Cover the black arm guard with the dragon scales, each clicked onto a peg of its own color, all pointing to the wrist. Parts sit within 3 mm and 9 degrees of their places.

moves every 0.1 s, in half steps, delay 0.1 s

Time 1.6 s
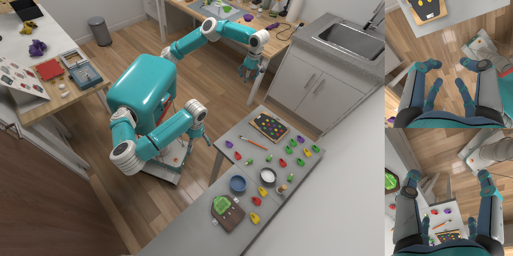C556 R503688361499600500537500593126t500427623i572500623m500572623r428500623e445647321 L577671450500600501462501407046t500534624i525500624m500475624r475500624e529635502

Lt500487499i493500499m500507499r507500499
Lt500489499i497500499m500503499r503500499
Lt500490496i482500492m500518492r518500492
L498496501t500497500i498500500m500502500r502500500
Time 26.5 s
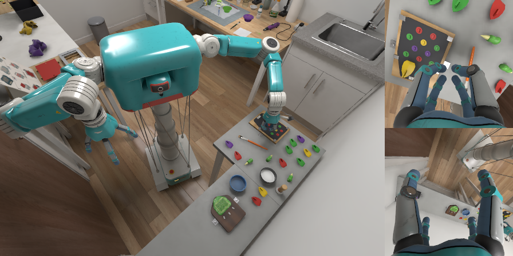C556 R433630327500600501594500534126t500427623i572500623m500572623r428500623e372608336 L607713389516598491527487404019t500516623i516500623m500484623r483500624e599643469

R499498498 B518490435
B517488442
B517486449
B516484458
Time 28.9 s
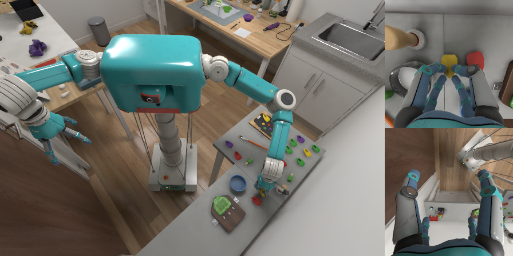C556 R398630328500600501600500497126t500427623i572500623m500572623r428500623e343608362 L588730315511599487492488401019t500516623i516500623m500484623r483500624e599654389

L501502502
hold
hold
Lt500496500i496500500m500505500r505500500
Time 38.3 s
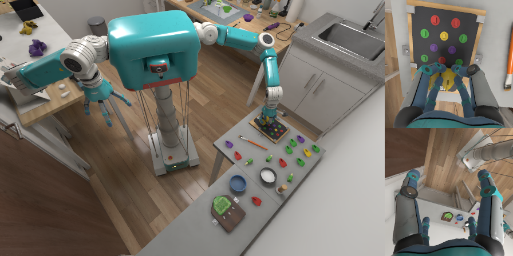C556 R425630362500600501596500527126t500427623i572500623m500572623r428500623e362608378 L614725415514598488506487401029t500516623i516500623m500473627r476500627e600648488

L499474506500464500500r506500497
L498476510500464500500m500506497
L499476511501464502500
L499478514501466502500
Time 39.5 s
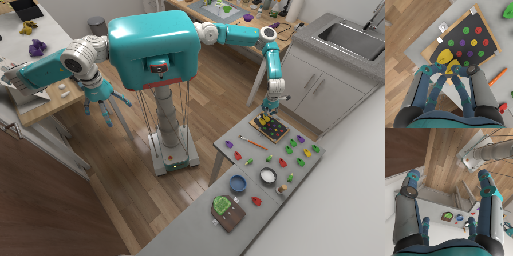C556 R425631362500600501596500527126t500427623i572500623m500572623r428500623e362608378 L614713422518598501572488432018t500516623i516500623m500484623r484500623e601642491

hold
B501500497
B504500488
B508500474
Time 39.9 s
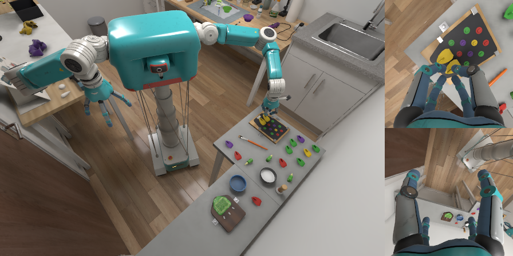C556 R425630362500600501596500527126t500427623i572500623m500572623r428500623e362608377 L614713422517598501573488432018t500516623i516500623m500484623r484500623e601642491

R497498500 L499498498 B513499459
L499498496 B517498447
R497500497 B520497439
B522496432
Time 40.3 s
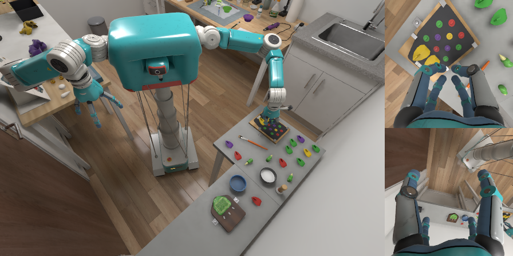C556 R415630361500600501598500517126t500427623i572500623m500572623r428500623e354608382 L610713401517598499565488425018t500516623i516500623m500484623r484500623e604642470

L499498498 B524494431
B526491435
L497498500 B526489441
B525488446
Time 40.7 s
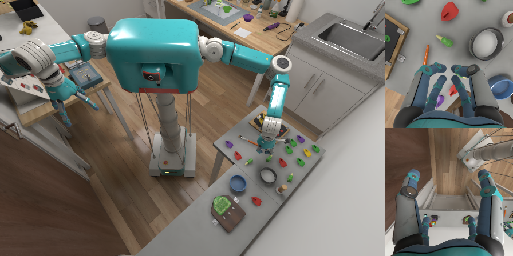C556 R392630364500600501600500493126t500427623i572500623m500572623r428500623e338608399 L590713355517598495545488412018t500516623i516500623m500484623r484500623e602642424

B524486453
B522483462
L500498500 B518482469
B514481479
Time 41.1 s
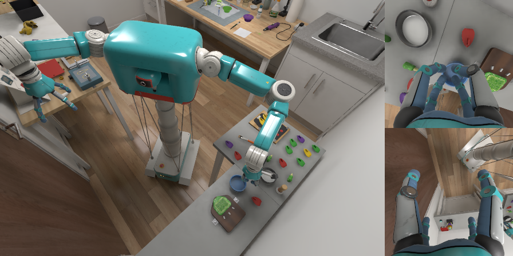C556 R374630368500600501596500473126t500427623i572500623m500572623r428500623e329608414 L567713319516598492526488404018t500516623i516500623m500484623r484500623e592642385

L504496505 B510479493
B505477507
hold
R505496506 L504496507
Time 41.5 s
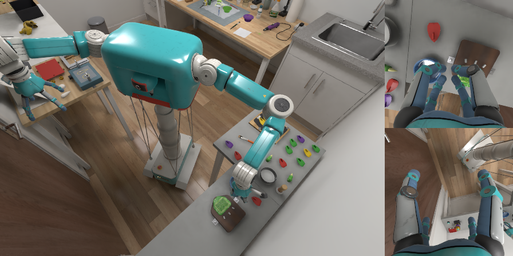C556 R367631368500600501594500466126t500427623i572500623m500572623r428500623e325608418 L556713306515598491519488403018t500516623i516500623m500484623r484500623e586642370

L501496504
hold
hold
hold
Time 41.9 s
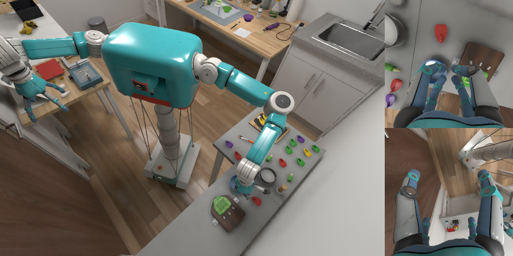C556 R369631367500600501595500468126t500427623i572500623m500572623r428500623e326608416 L559713309515598491521488403018t500516623i516500623m500484623r484500623e587642373

hold
R500496503
hold
hold
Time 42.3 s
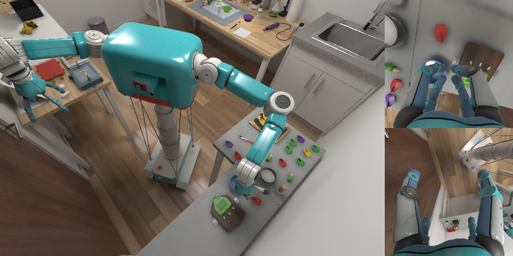C556 R369631367500600501595500468126t500427623i572500623m500572623r428500623e326608416 L559713308515598491521488403018t500516623i516500623m500484623r484500623e587642373

L519506498 B500500500
L536516494
L551526489
R501498504 L559530490
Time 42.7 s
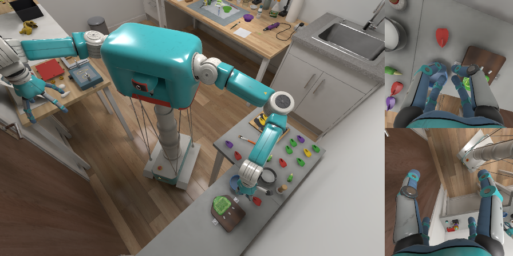C556 R369631366500600501595500468126t500427623i572500623m500572623r428500623e326608415 L562715307515598491521488403018t500516623i516500623m500484623r484500623e587642373

L556528490
L545524489
R498498501 L534520490
L522516495497502500500
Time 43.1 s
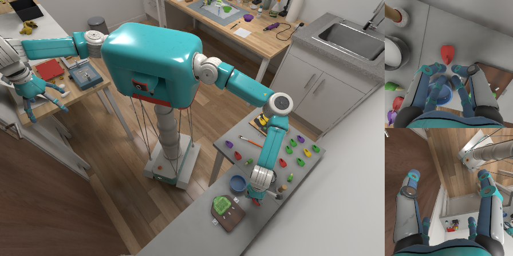C556 R369631367500600501595500468126t500427623i572500623m500572623r428500623e326608415 L574721305515599492521489403018t500516623i516500623m500484623r484500623e587645374

L513506500
R503496503 L505500503
L504496505500498500500
hold
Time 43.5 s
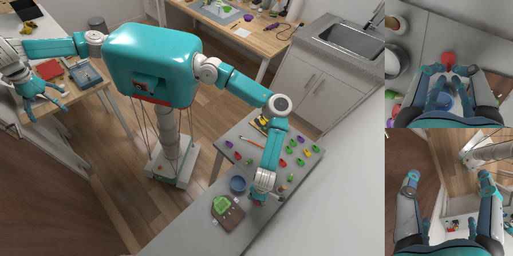C556 R369630367500600501595500468126t500427623i572500623m500572623r428500623e326608416 L576724304515598490520487403018t500516623i516500623m500484623r484500623e587646374

R502498499 L503496503
R501498502 L501500502
L503510500
L503522500
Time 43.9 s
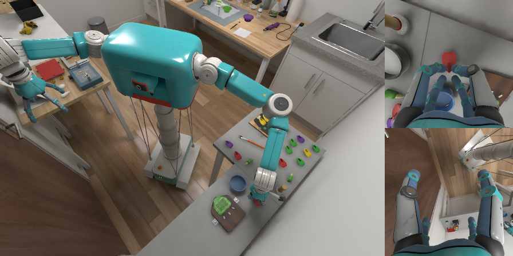C556 R369631367500600501595500468126t500427623i572500623m500572623r428500623e326608416 L577724304515598491521488403018t500516623i516500623m500484623r484500623e587646374

L503524500
L502522499
L503516497
L503512500
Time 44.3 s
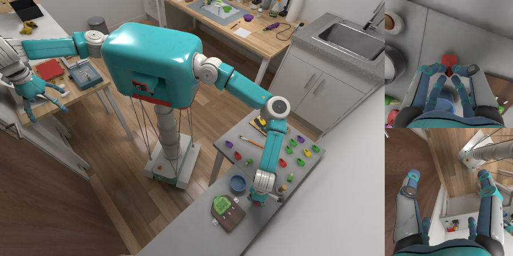C556 R369631367500600501595500468126t500427623i572500623m500572623r428500623e326608416 L577729304515598491521488403018t500516623i516500623m500484623r484500623e586649374

L501506502
hold
hold
Lt500497500i496500500m500504500r504500500
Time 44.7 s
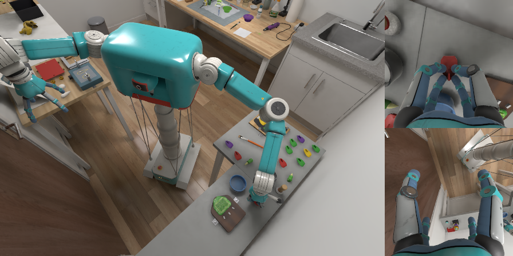C556 R369631367500600501595500468126t500427623i572500623m500572623r428500623e326608416 L578731304515598491521488403018t500516623i516500623m500484623r484500623e586650373

Lt500496500i495500500m500505500
Lm500505500r505500500
L501498502t500496500i495500500m500506500r505500500
Lt500496500i495500500m500506500r505500500
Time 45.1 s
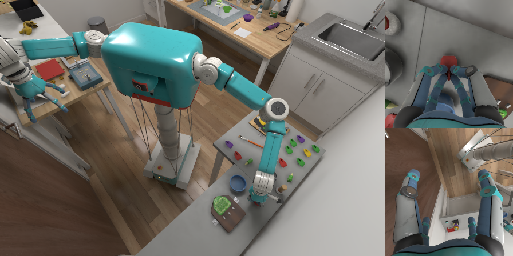C556 R369631367500600501595500468126t500427623i572500623m500572623r428500623e326608416 L578731304515598491521488403011t500512623i512500623m500487623r487500623e586650373

Lt500496501i495500500m500506500r505500500
Lt500496500i494500499m500501499r500500499
Lt500495500i494500500r500500499
Li496500499m500503498r502500498
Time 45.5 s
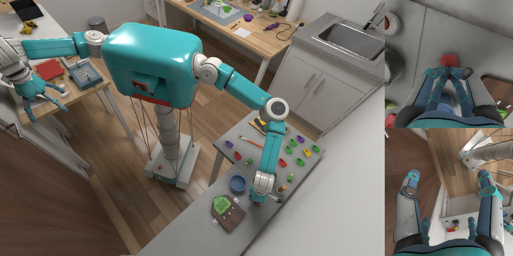C556 R369631367500600501595500468126t500427623i572500623m500572623r428500623e326608416 L578731304515598491521488403005t500508624i508500624m500490625r489500624e586650373

Lt500497498i495500497m500510496r509500497
Lt500495496i492500494m500513494r512500495
hold
hold
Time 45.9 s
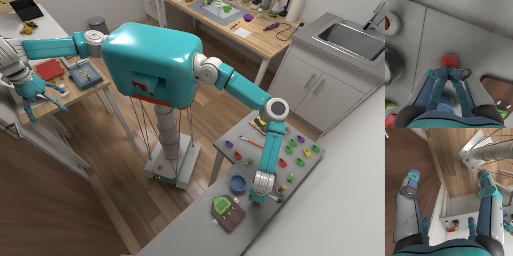C556 R369631367500600501595500468126t500427623i572500623m500572623r428500623e326608416 L578731304515598491521488403002t500507623i506500624m500491624r490500624e586650373

L498476501t500494496i490500494m500513493r512500494
L497454500500504500500t500490494i485500490m500518489r516500490
L495442497501516502500i484500490m500519489r517500490
L492442494501528504500t500490494r518500490
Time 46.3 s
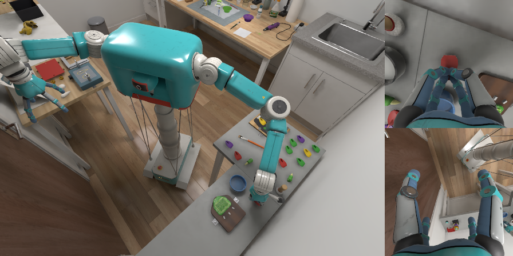C556 R369631367500600501595500468126t500427623i572500623m500572623r428500623e326608416 L577727304515598491520488403001t500506622i506500623m500492624r491500623e587647374

L491442492501532504500i483500489m500519488r518500489
L488444492503534503500t500489494m500520488
L485444491503534503500r519500489
L487448490501532504500t500489493m500520487r519500488
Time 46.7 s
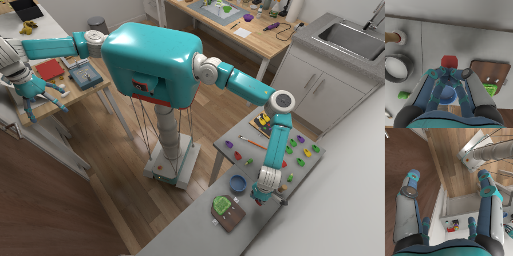C556 R369631367500600501595500468126t500427623i572500623m500572623r428500623e326608416 L575715302510599489498489401001t500506622i506500623m500492624r491500623e588641374

L492468494501520504500i482500488m500521487
Lt500488493r520500488
Lt500488492i481500487m500521486r520500487
Lm500522486
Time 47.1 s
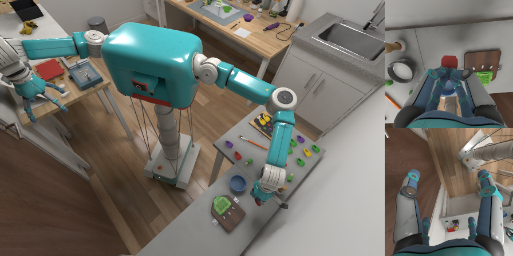C556 R369631367500600501595500468126t500427623i572500623m500572623r428500623e326608416 L573709300506599489483490402000t500506622i506500623m500492624r491500623e588638374

L500496503m500522485r521500486
Li480500486m500523485 B495500501
Lt500487492 B487500502
B478500503
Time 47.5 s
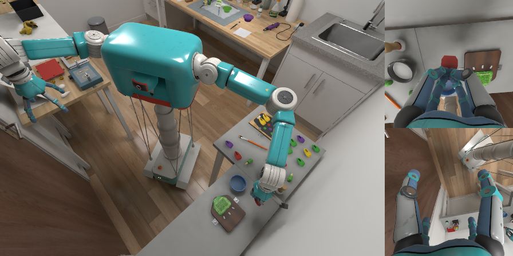C556 R369631367500600501595500468126t500427623i572500623m500572623r428500623e326608416 L573709301506599489483490402000t500506622i506500623m500492624r491500623e589638375

B469500503
B460500503
B453501505
B446501507
